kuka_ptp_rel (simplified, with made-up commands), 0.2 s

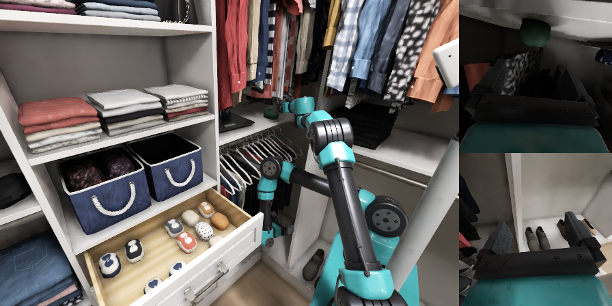R joints 0 80 114 -58 96 5, 404 -289 660, -48 -87 -7, -85 44 30, 94. L joints -58 59 64 -92 29 90, 588 -490 1270, 80 -52 -31, 54 84 0, 94. Camera 132 618 1572, 53 -72 -45, -80 -60 0

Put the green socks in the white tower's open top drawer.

R: GRIP(94.0)
L: PTP_REL {A1 0.46, A2 0.29, A3 0.15, A4 -2.52, A5 -0.64, A6 2.33}
